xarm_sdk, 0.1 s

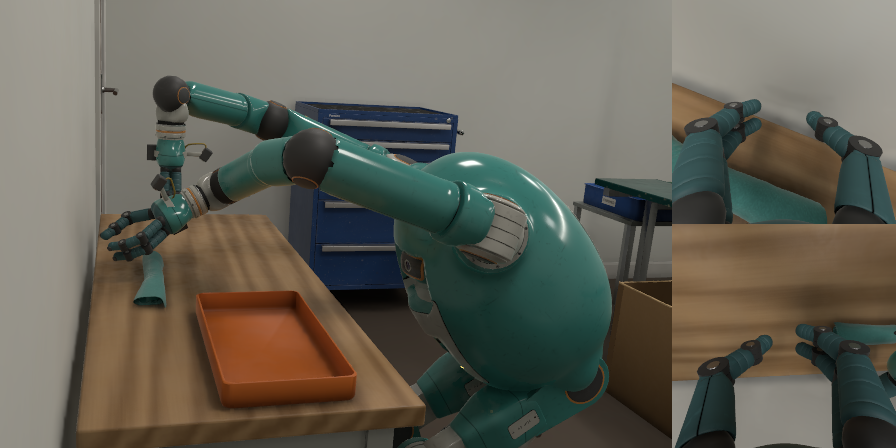R 626 -183 93, 0 -1 -100, 0 100 -1, 25, tips 0 -22 145, 12 21 147, -12 20 147. L 729 -19 68, 88 18 -43, 29 -94 20, 50, tips 0 34 146, 12 -33 147, -12 -33 146. Base. Camera 683 1329 422, -26 -94 -22, -97 25 7
right.set_servo_cartesian([625.8, -183.4, 93.0, -179.6, 0.0, -179.7])
right.set_gripper_position(170)
right.move_thumb(0.0, -21.6, 145.2)
right.move_index(11.5, 20.8, 146.7)
right.move_middle(-11.5, 20.5, 146.6)
left.set_servo_cartesian([729.3, -18.8, 67.7, 155.4, -61.8, 38.9])
left.set_gripper_position(337)
left.move_thumb(0.0, 34.0, 145.7)
left.move_index(11.5, -32.9, 146.8)
left.move_middle(-11.5, -33.4, 146.4)
base.move(0.0, 0.0, 0.0)

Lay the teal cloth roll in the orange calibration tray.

right.set_servo_cartesian([625.8, -183.3, 92.9, -179.6, 0.1, -179.7])
right.set_gripper_position(169)
right.move_thumb(0.0, -21.4, 145.2)
right.move_index(11.5, 20.9, 146.6)
right.move_middle(-11.5, 20.6, 146.5)
left.set_servo_cartesian([713.4, -12.7, 71.7, 155.2, -46.9, 52.1])
left.set_gripper_position(338)
left.move_thumb(0.0, 34.2, 145.7)
left.move_index(11.5, -33.3, 146.9)
left.move_middle(-11.5, -32.8, 145.7)
